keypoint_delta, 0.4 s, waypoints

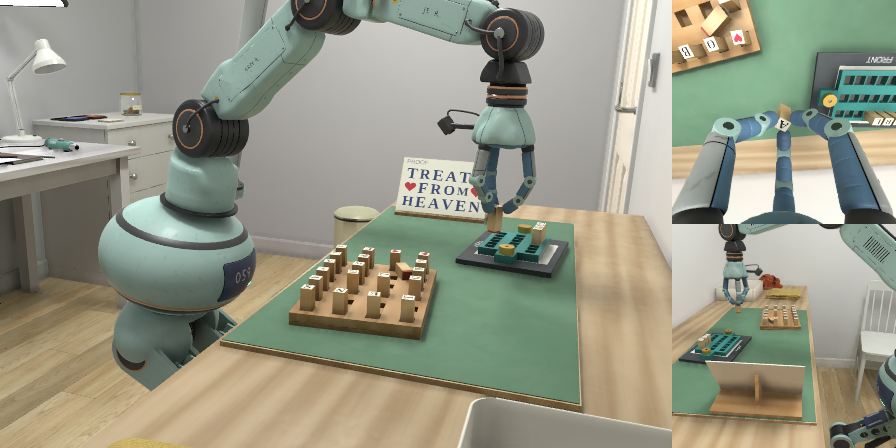R 256 208 986, 0 100 0, 83 1 56, 17, tips 0 -16 146, 14 8 147, -14 8 146. Base. Camera 345, 1 24 97, 100 -3 0

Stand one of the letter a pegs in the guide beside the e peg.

R599508617522500502482500500t500502499i497499499m502499499
